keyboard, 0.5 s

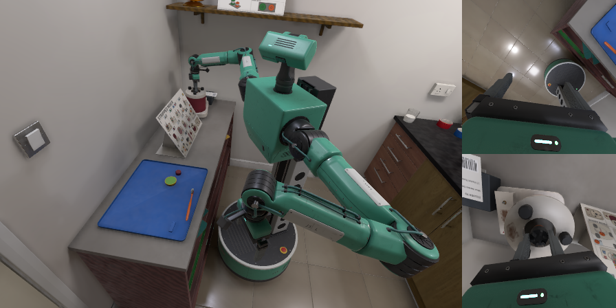R -225 692 1614, 0 100 0, 28 0 -96, 37. L 90 586 341, 0 100 0, -37 0 93, 110. Base. Camera 900, 4 63 77, 100 -7 0

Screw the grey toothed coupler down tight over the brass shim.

R> a1 s1 e60 x37
